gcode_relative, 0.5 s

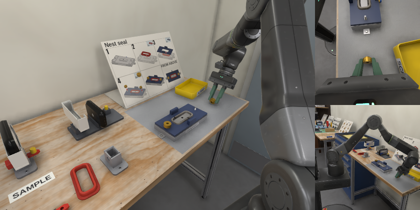R 533 -270 26, -11 45 -88, 97 24 0, 25. Base. Camera 42 321 440, 73 -43 -53, -49 -87 2

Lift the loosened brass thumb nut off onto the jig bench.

G91 G1 X-0.6 Y3.6 Z2.1 A-19.9 B-4.7 C0.7 S0.0
